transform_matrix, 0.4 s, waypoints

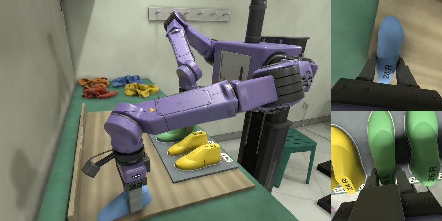R 371 83 887, 0 1 -100, 0 -100 -1, 40. L 634 347 850, 0 0 -100, 12 -99 0, 44. Base. Camera 676 737 1249, -29 -88 -38, -95 31 1
right matrix: 1.000 0.002 -0.003 0.371 0.002 -1.000 0.006 0.083 -0.003 -0.006 -1.000 0.887; gripper: 0.040
left matrix: 0.993 0.120 0.001 0.634 0.120 -0.993 -0.003 0.347 0.000 0.003 -1.000 0.850; gripper: 0.044
base: 0.000 0.000 0.000

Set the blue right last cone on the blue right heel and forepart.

right matrix: 1.000 0.002 -0.004 0.371 0.002 -1.000 0.006 0.083 -0.004 -0.007 -1.000 0.891; gripper: 0.052
left matrix: 0.993 0.120 0.001 0.634 0.120 -0.993 -0.002 0.347 0.001 0.003 -1.000 0.850; gripper: 0.034
